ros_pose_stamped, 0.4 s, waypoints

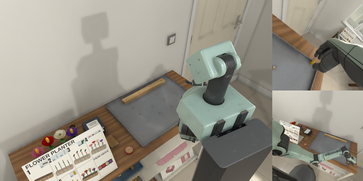R 545 -492 65, 1 -5 -100, 28 -96 5, 27, tips 19 33 149, 30 79 150, 8 79 150, -13 48 80. Base. Camera -337 438 1215, 68 -30 -67, -41 -91 -1
pose: {position: {x: 0.5450, y: -0.4916, z: 0.0652}, orientation: {x: 0.990, y: 0.142, z: 0.004, w: 0.025}}
gripper: {position: 0.0267}
thumb: {thumb_x: 0.0193, thumb_y: 0.0332, thumb_z: 0.1492}
index: {index_x: 0.0304, index_y: 0.0788, index_z: 0.1503}
middle: {middle_x: 0.0084, middle_y: 0.0791, middle_z: 0.1501}
ring: {ring_x: -0.0133, ring_y: 0.0483, ring_z: 0.0797}
base: {forward: 0.0000, left: 0.0000, turn_left: 0.000}

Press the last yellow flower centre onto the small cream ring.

pose: {position: {x: 0.5464, y: -0.4924, z: 0.0396}, orientation: {x: 0.989, y: 0.142, z: 0.005, w: 0.027}}
thumb: {thumb_x: 0.0195, thumb_y: 0.0332, thumb_z: 0.1491}
ring: {ring_x: -0.0133, ring_y: 0.0483, ring_z: 0.0792}
base: {forward: 0.0000, left: 0.0000, turn_left: -0.001}
